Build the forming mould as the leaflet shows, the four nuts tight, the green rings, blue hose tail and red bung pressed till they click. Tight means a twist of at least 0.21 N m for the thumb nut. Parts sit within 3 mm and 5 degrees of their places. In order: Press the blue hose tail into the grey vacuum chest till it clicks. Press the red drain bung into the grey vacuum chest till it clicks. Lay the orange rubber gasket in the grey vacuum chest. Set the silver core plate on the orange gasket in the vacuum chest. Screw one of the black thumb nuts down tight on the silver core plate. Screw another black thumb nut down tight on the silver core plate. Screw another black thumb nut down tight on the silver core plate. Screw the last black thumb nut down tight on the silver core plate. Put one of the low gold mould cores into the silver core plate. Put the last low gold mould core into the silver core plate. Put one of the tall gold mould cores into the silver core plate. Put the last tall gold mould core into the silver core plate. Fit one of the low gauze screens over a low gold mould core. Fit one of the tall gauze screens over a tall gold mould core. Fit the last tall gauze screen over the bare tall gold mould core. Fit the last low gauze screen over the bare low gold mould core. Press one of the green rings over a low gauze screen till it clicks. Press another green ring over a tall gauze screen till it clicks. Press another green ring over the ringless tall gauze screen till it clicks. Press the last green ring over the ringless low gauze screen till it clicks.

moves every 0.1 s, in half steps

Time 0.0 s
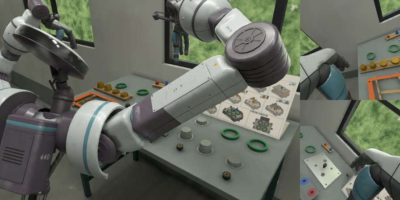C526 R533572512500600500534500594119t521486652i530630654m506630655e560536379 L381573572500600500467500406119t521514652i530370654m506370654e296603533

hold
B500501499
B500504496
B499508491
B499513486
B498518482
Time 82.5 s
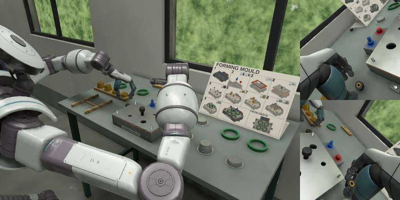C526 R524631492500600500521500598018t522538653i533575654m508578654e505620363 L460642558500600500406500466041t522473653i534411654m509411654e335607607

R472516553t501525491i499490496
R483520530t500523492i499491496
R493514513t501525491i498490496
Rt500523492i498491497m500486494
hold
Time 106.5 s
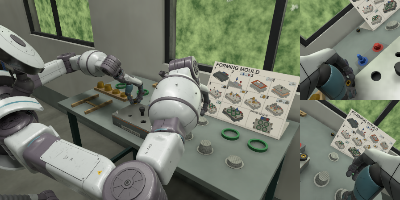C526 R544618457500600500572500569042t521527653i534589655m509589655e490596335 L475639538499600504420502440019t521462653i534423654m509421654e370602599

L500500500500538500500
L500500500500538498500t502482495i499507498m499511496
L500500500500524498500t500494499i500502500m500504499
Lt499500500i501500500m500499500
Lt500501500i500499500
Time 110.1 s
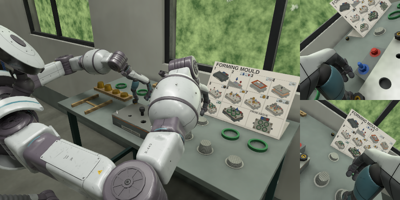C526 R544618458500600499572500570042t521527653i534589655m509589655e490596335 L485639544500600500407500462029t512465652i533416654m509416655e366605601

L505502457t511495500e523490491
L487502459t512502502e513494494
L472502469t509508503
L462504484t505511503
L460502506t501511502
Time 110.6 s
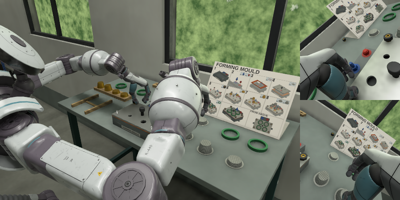C526 R544618457500600500572500569042t521527653i534589655m509589655e490597335 L481639536500600500408500462027t528463653i533416654m509416655e368604600

L466502522t497510501
L480500534t494508501
L496502539t492504500
L514502539t491499500
L527502529t492494499e506496497
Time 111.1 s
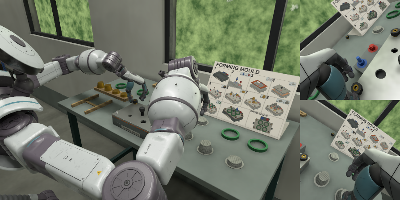C526 R543618458500600500572500570042t521527653i534589655m509589655e490597335 L479639544500600500408500462042t521479654i533416654m509416655e361606602

L536502512t495490499e519496494
L540502496t500489498e529496491
L534502478t503489498
L522500465t508490499
L505500455t510495500
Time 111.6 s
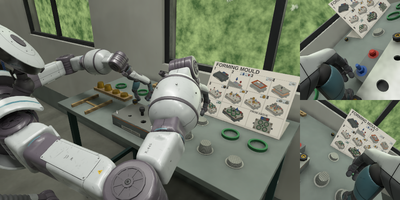C526 R544618458500600499572500569042t521527653i534589655m509589655e490596335 L486639541500600500407500462024t516460651i533416654m509416655e368605600

L487502457t510502502
L470502469t508507502
L460502484t504509502
L458502505t501510502e467496512
L464502522t497509502
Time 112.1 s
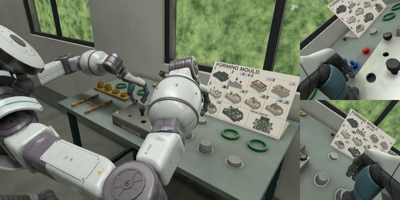C526 R544618457500600500572500569042t521527653i534589655m509589655e490596335 L479639537500600500408500462030t529466653i533416654m509416655e367605600

L478502537t495508502
L493502545t493504501
L513502543t492500500
L530502533t493496499
L542502516t496493498
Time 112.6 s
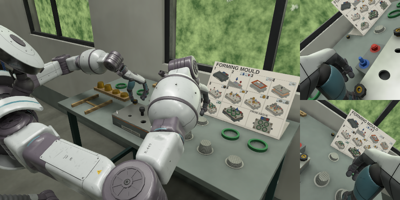C526 R543618458500600500572500570042t521527653i534589655m509589655e490596335 L481639546500600500408500462038t518474654i533416654m509416655e361605602

L546502495t499493498e537494488
L537502474t502494499
L524500459t505495500
L503500451t506499501
L483500454t507503501
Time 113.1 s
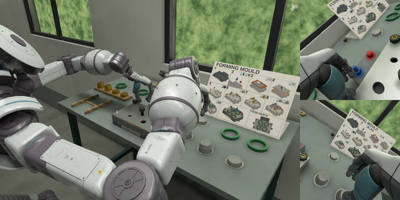C526 R544618457500600500572500569042t521527653i534589655m509589655e490596335 L487639539500600500408500462025t520461652i533416654m509416655e370605599

L466502467t504505501
L454502485t502508501
L455500509t499505501e461496514
L463500526t498504501e457496515
L478500541t496502500e457500515
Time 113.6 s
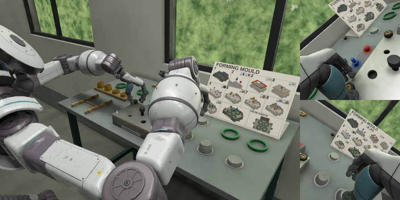C526 R543618457500600500572500569042t521527653i534589655m509589655e490596335 L477639538500600500408501462034t524471654i533416654m509416655e364605601

L495500545e469502509
L517500542t496497499e488500503
L534502533t498496500
L544502513t499495500
L546500493t501495500
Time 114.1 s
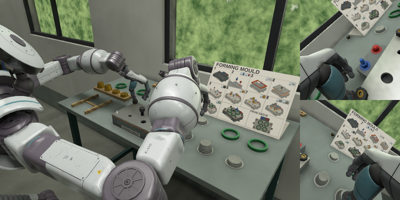C526 R544618458500600500572500569042t521527653i534589655m509589655e490596335 L483639546500600500408500462032t518469653i533416654m509416655e362605602

L537500472
L524500459t504498500
L503502453t505501500e529496489
L483502454t506504501e510492497
L464500468t503505501
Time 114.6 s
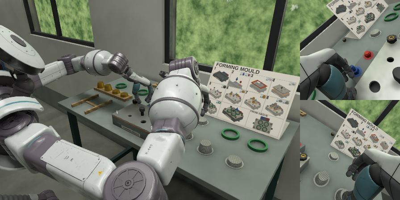C526 R544618457500600500572500569042t521527653i534589655m509589655e490596335 L485639536500600500408500462028t523464653i533416654m509416655e371604599

L454500483t501508501
L453500507t499505500
L456500521t498503500
L472500519t497501500
hold
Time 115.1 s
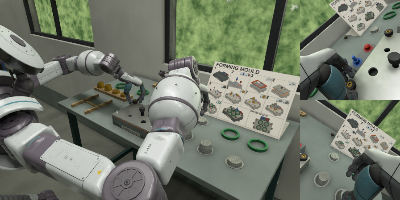C526 R543618458500600500572500570042t521527653i534589655m509589655e490596335 L475639539501600500408501462033t522470653i533416654m509416655e362605602

Lt499499500
hold
Lt500498500i500501500m500502500
L498500500t500495500i500504500m500505500
L496500498500502500500t500492500i500508500m500509500
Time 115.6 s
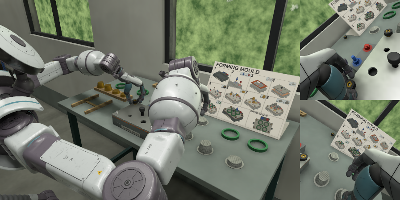C526 R544618458500600500572500569042t521527653i534589655m509589655e490596335 L476639538500600500408500462027t522467653i533419654m509419655e362605602

L498500498500514500500i500510500m500505500
L500500500500530500500t500502500i500505500m500505500
L500500502500550500500t500493498i500502499m500504498e467508510
L498500502500564498500t501478494i498508497m499510496
L498498502498572498500t503465487i498514494m499514493
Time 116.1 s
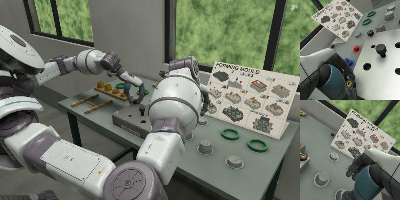C526 R544618458500600500572500570042t521527653i534589655m509589655e490596335 L475640538500600501400500499018t523463653i534423655m508424654e357607603

L500498502498574498500t503463486i497517494m499516493e478516504
L502498502498574498500t501465486i497519493m500517492
L502496500500574498500
L502496500498574498500t498466486
L502498500498574500500m499515493
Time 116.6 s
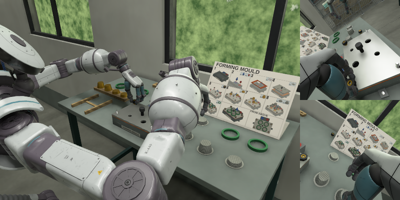C526 R544618458500600500572500569042t521527653i534589655m509589655e490596335 L475640539500600500420500560016t527461653i534423654m509426654e355612603

L502498500500574500500e543518487
L502498498500572500500t495467486
L502498498500560500500t493468487m500513494
L500498498500544500500
L500498498500526500500t490468487m500511495
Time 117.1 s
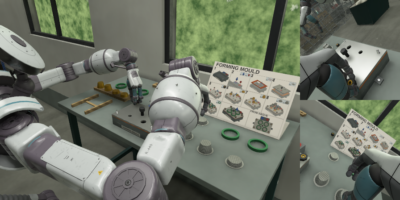C526 R544618458500600500572500569042t521527653i534589655m509589655e490596335 L476640539501600500459500591015t531460653i534422655m508428653e366617600

hold
Lt488469487m501510495
hold
L500500500500500500500t487469488i498519494
hold
